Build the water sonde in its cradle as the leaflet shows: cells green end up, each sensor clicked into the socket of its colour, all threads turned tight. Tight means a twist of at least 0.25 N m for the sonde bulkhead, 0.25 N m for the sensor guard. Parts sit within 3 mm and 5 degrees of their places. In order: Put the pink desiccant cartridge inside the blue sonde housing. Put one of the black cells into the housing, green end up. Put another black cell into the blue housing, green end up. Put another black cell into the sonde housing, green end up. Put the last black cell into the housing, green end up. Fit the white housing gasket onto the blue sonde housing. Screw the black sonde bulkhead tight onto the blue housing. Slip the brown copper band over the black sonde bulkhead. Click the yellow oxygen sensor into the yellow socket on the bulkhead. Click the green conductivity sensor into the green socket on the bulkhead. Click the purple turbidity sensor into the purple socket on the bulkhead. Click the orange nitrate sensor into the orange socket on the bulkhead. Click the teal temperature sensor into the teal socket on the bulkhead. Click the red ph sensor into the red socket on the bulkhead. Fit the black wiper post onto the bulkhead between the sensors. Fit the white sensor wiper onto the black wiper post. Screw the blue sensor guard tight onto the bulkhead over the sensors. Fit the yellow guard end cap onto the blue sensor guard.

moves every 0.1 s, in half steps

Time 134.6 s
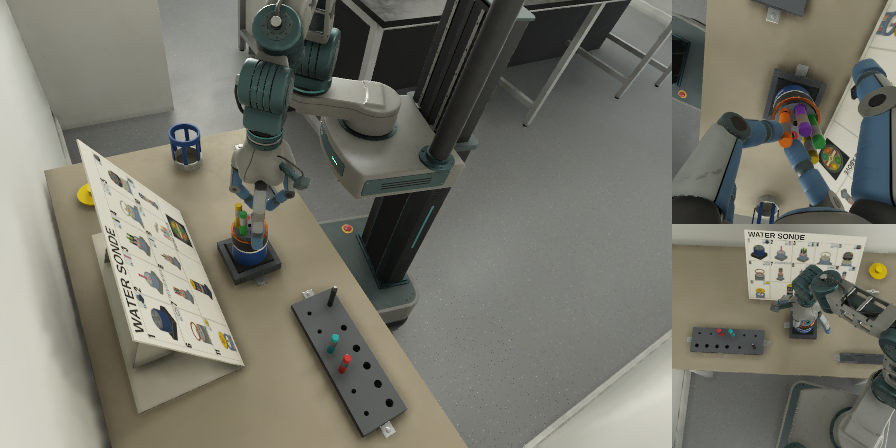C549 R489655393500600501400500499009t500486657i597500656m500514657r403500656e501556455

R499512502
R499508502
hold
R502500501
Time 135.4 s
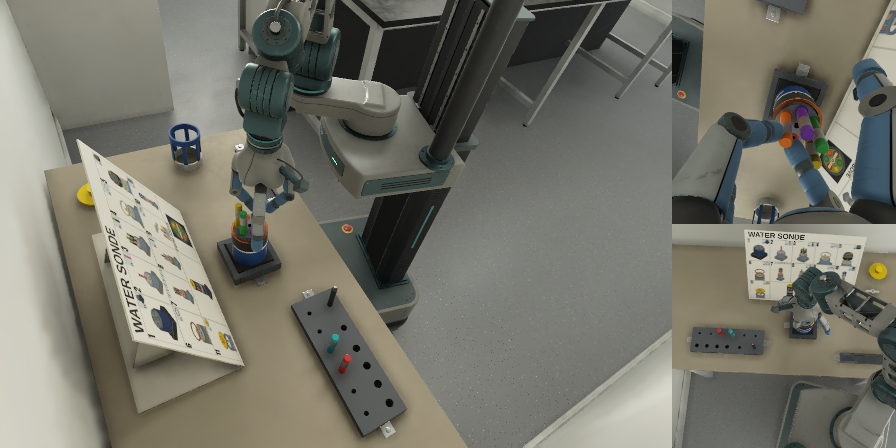C549 R489657393500600501400500499009t500487657i597500656m500514657r403500656e501556454

R500504500
R500508500
R500510500
R499514502t500513493m500478487
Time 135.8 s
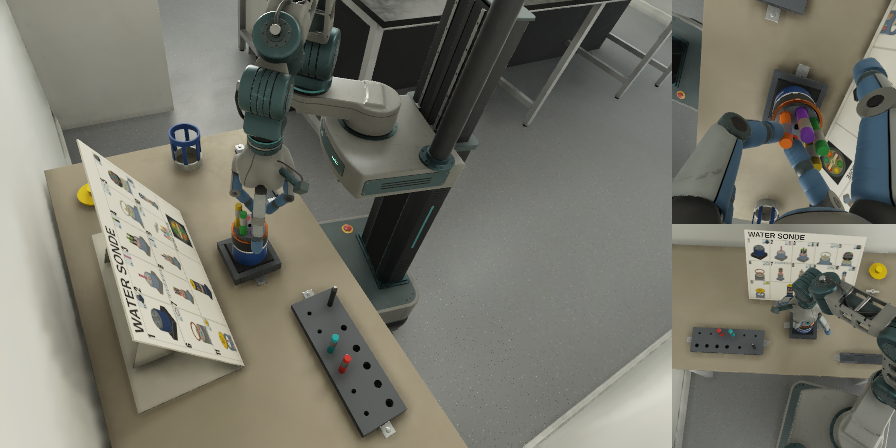C549 R489658393500600501400500499008t500487656i598500656m500513656r402500655e501556454

R499518502t500516491m500474483
R499522502t500519488m500470479
R499524502t500523485m500466474
R500520500t500525483m500463471
Rt500527482m500461468
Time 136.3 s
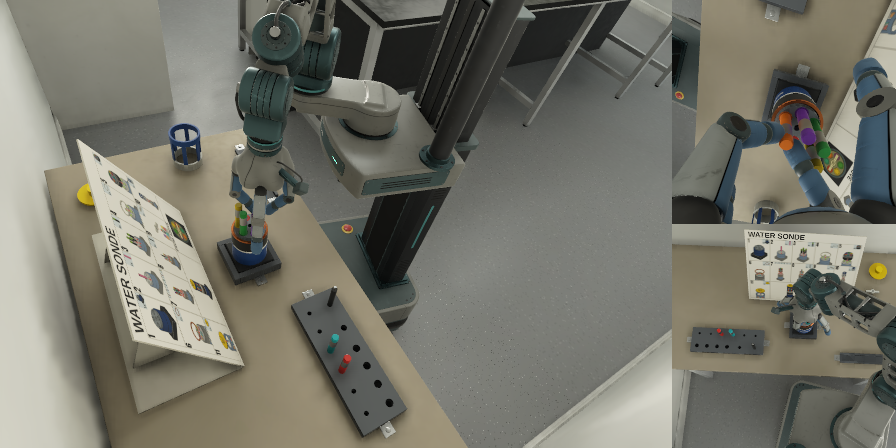C549 R489659393500600500400500499006t500488655i598500656m500512655r402500655e501556453

hold
Rt500526482
R500516500t500518489m500473481
R500508500t500504498m500493497
R500502500t500498500m500502500
Rt500496500m500503500
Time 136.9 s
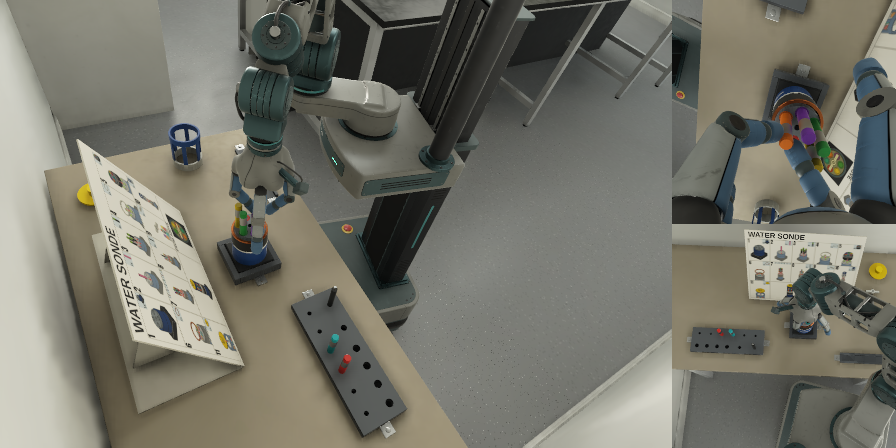C549 R489659393500600501400500499010t500486656i598500656m500515656r402500655e501556454

R500496500t500496500m500504500
R500472500
R503450495
R511450486500498500500t500497501i513500493m500503501r488500494
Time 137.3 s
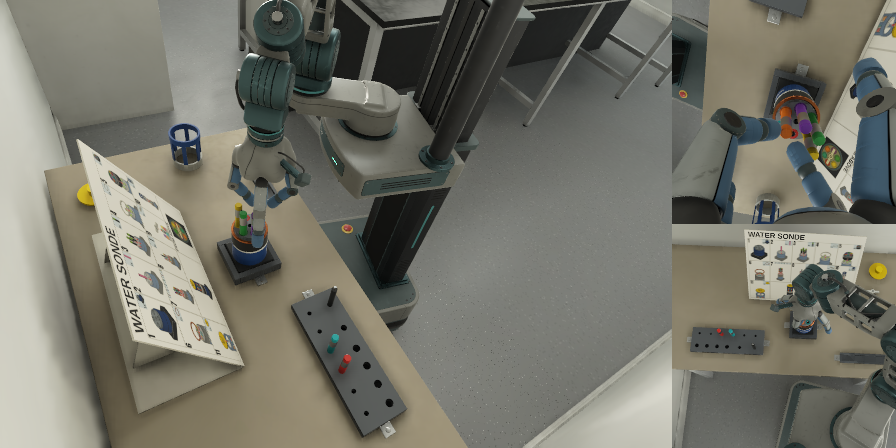C549 R489653393500600501400500499016t500482656i598500656m500518656r402500655e502555456

R525464466500496500500t500496501i519500488m500504501r482500489
R544486436500494500500i520500487r485500491
R563506414500492500500t500497501i516500488m500503501r486500490
R571522405500490500500i510500492r490500493
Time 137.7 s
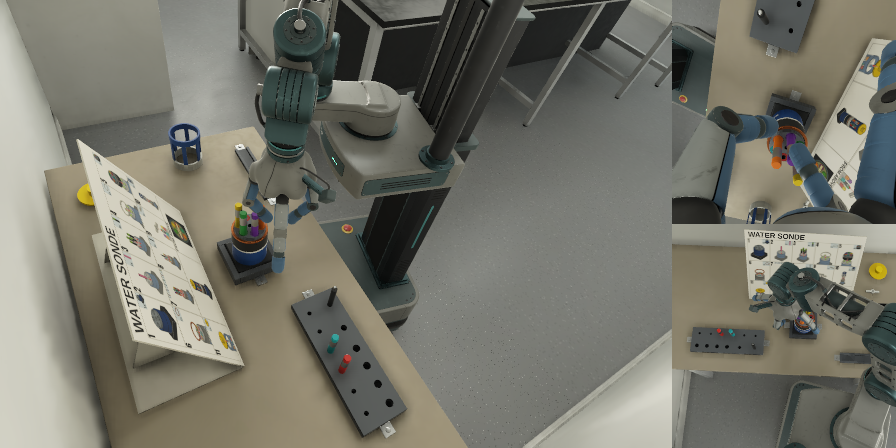C549 R500650378500600501400500493024t500478657i619500642m500521657r384500645e504556447

R572532404500488500500i506500495r492500494
R571540405500488500500i503500497r494500495
R571546405499490502500i502500498
R570550407497490501500
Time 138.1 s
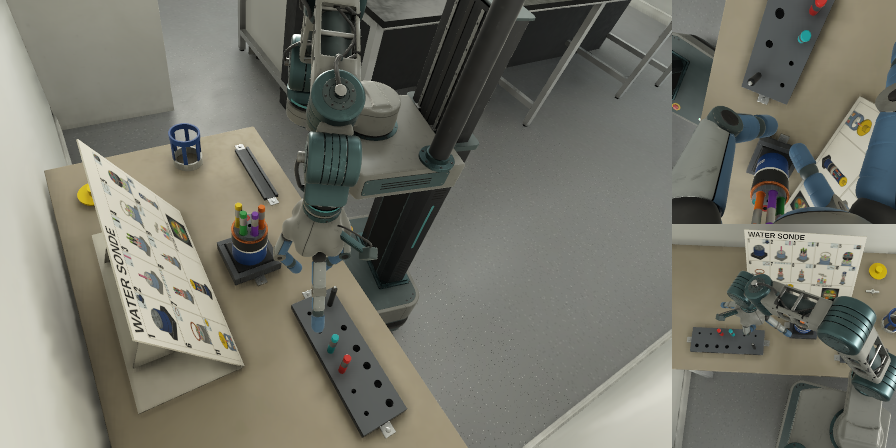C549 R516659358500600502401500485025t500478657i623500639m500522657r377500639e511563425

R566554409497488501500e536550411
R562560416498490499500e534558415
R553566429498492499500m500501500
R534568451497494501500
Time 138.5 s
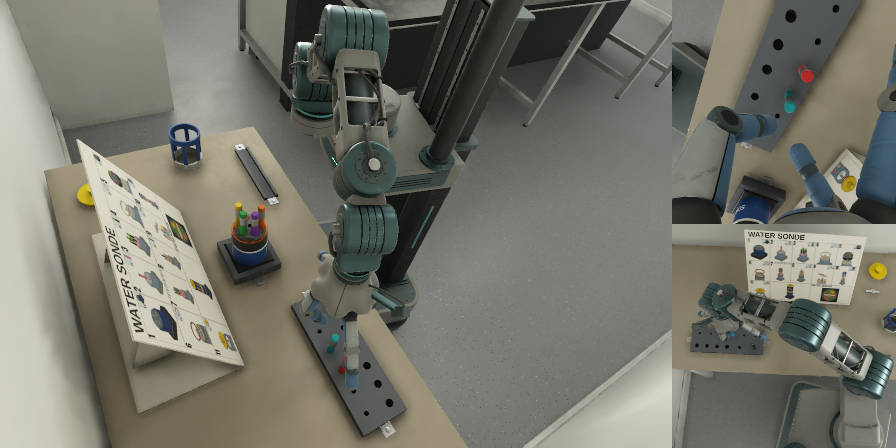C549 R528670342500600502402500479025t500478657i624500638m500522657r376500639e519575406

R517566473497496501500
R505558492
R501544498
R499524502
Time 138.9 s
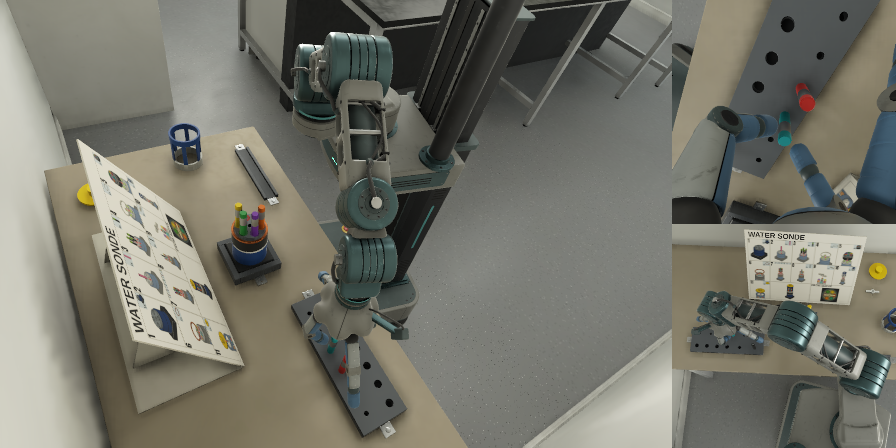C549 R530683339500600501403500477026t500478657i624500638m500523657r376500639e521581400

hold
hold
hold
R500498500
R501496498
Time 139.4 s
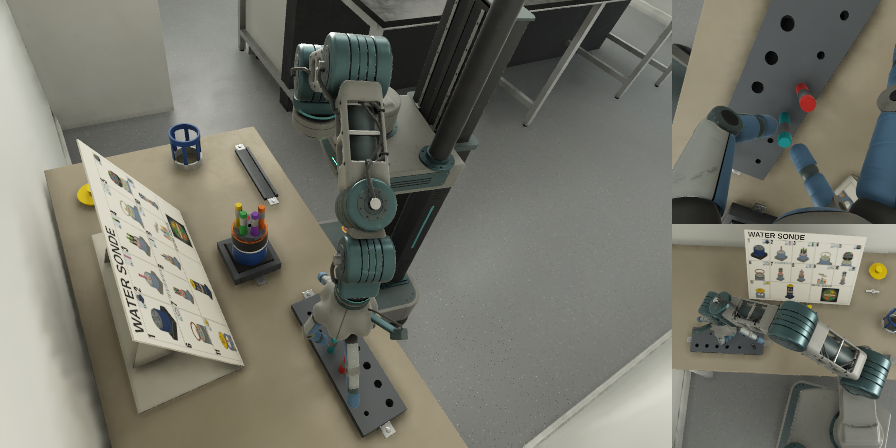C549 R530683339500600501403500477026t500478657i624500638m500523657r376500639e521581400

hold
hold
hold
Rt500504500m500495500
hold
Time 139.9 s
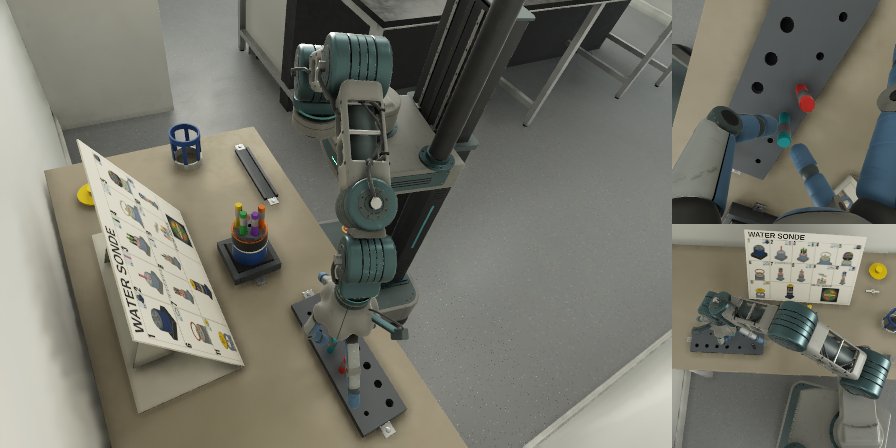C549 R530683339500600501403500477025t500478657i624500638m500522657r376500639e521581400

Rt500504500
Rt500504500m500495500
Rt500504500m500495500
Rt500504500
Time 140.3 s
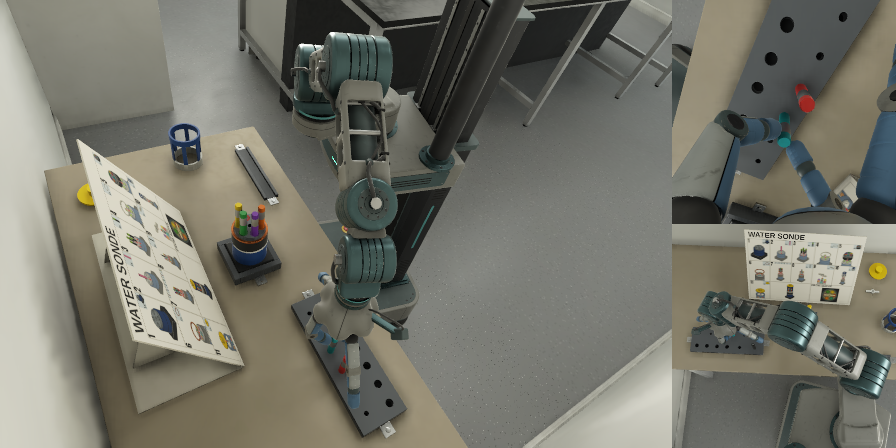C549 R530683339500600501403500477014t500484657i624500638m500516657r376500639e521581400

Rt500505500m500495500
Rt500503498i500500501m500494497
Rt500510494i495500504m500483490r503500502
Rt500516489i493500506m500473481r506500505
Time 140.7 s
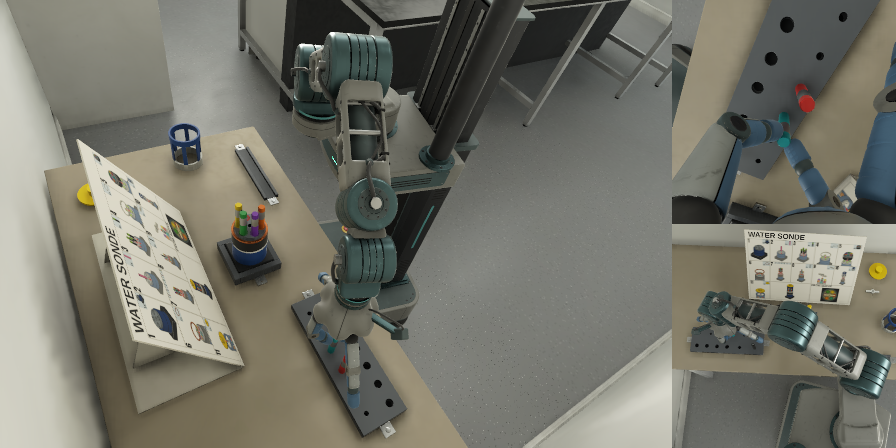C549 R530683339500600501403500477010t500485657i623500639m500514657r377500639e521581400

R500484500t500518489m500472481r507500506
R500452500i493500505r507500505
R493420507500494500500i493500505r507500505
R485400519500486500500i493500505r507500505
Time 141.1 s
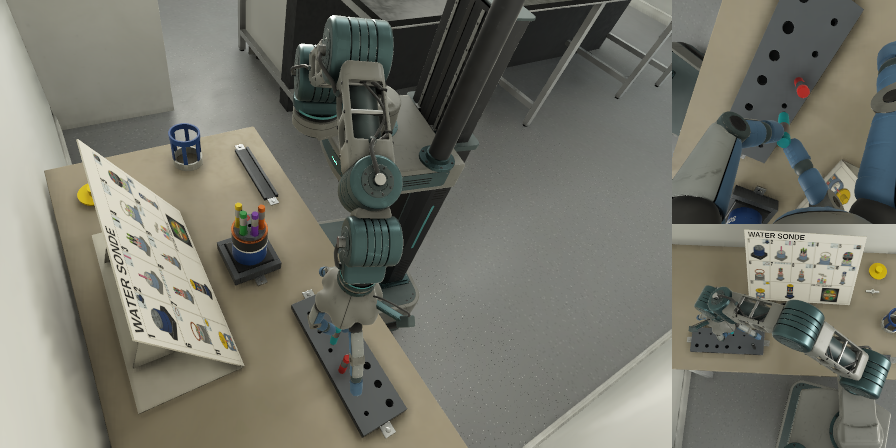C549 R529671340500600500403500474008t500486656i614500646m500513657r386500646e520577403

R469394540500478500500i493500505r507500505
R454400563501470498500i493500505r507500505
R441412581501464498500i493500504r507500504
R432424590502460501500i493500504r507500504
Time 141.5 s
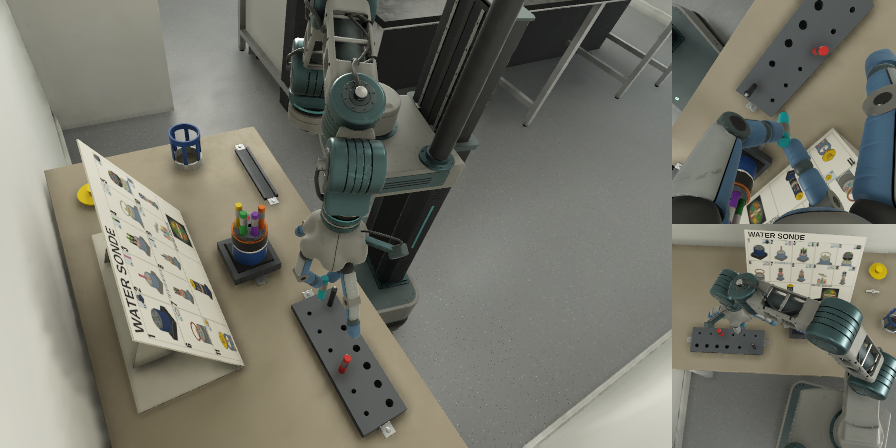C549 R519650353500600499412500452008t500486656i606500651m500513657r394500652e514565420

R429434595502458501500i493500504r507500504
R429440599503458499500i492500504r507500504
R425448601503458499500
R424454603503460499500
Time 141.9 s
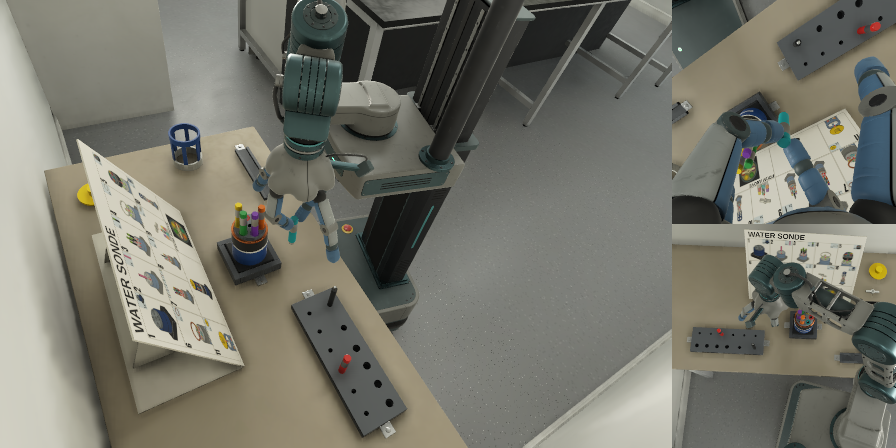C549 R503638374500600499431500428008t500486656i598500655m500513657r401500656e507557442

R424464603503462499500
R426474600502466501500
R437492586502472501500
R455514562502480501500
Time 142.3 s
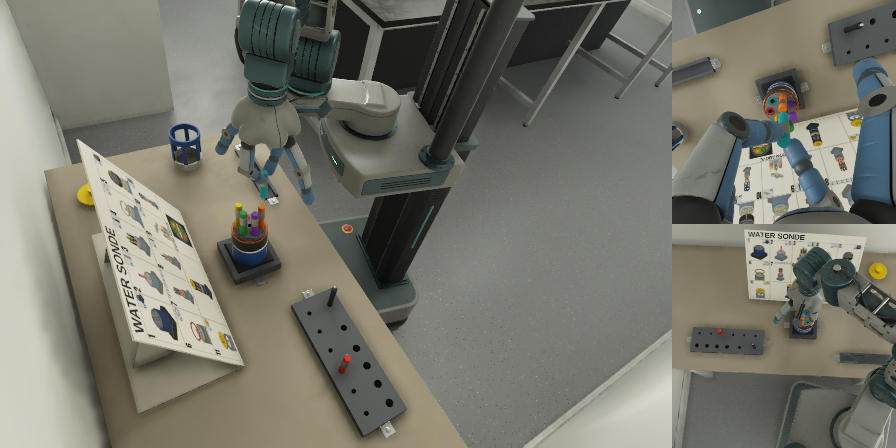C549 R488634394500600499450500414008t500486656i597500656m500513657r402500656e503553462

R473544535503488499500
R489572514
R498578503
R502566501
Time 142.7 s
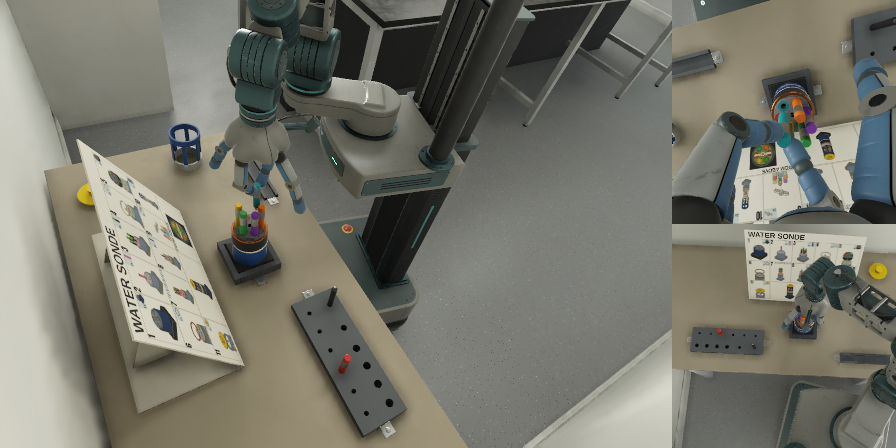C549 R486648397501600501453501412008t500486656i597500656m500513657r402500656e502554461

R502544501
hold
R500502500
hold
hold
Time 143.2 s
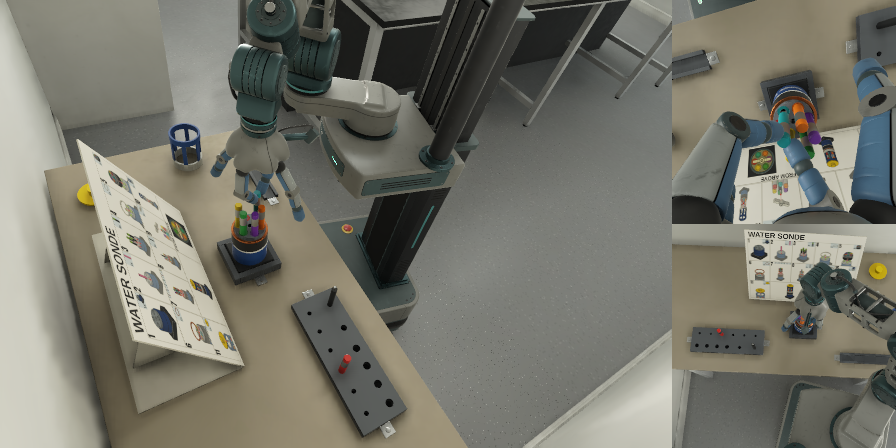C549 R486652397500600501453501412008t500486656i597500656m500513657r402500656e501554459

R498502499
R499506502
R499510502
R499512502
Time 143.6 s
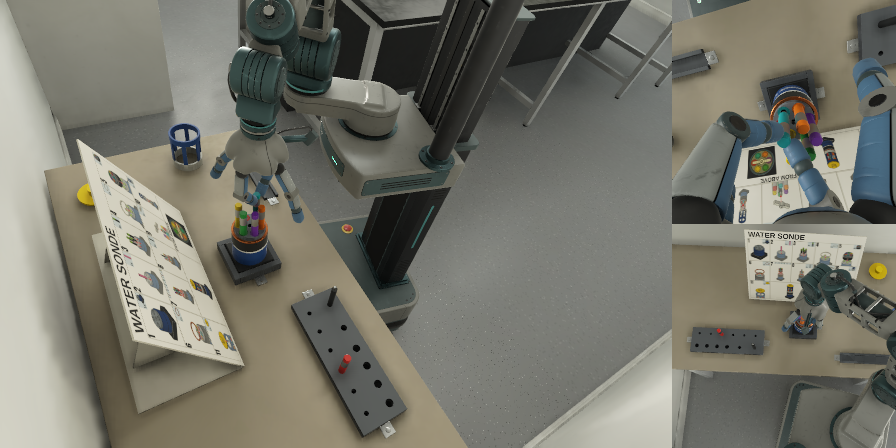C549 R486653397500600501453501412008t500486656i597500656m500513657r402500656e501555459

R499512502
R500512500
R500510500
R502508501
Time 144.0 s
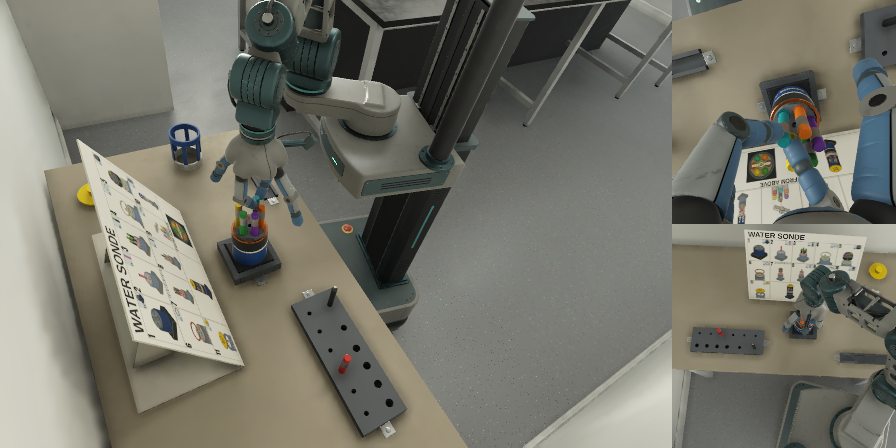C549 R486656397500600501453501412008t500486656i597500656m500513657r402500656e501555457

R502506501
Re498506506
R500500500
hold
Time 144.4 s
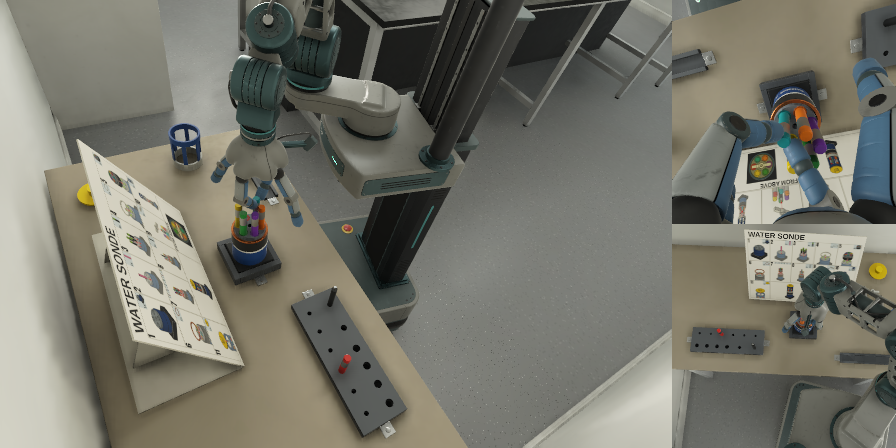C549 R486657397500600501452501412008t500486656i597500656m500513657r402500656e501556458

hold
Rt500521487i501500500m500467476
Rt500526482m500461468
R500502500t500527482m500460467
